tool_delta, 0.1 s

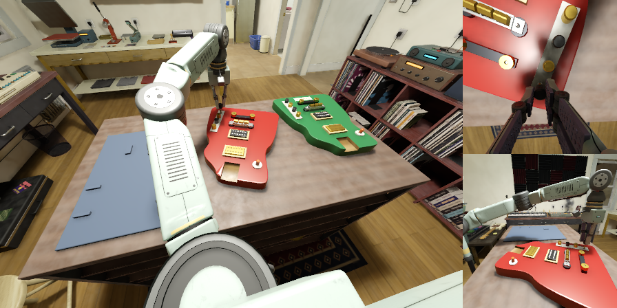R -50 367 644, 0 100 0, -99 0 -17, 17. Base. Head -14 48. Camera 465, 0 74 67, 100 0 0

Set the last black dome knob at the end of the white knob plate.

R500501511500500500483 B500500500 E500500
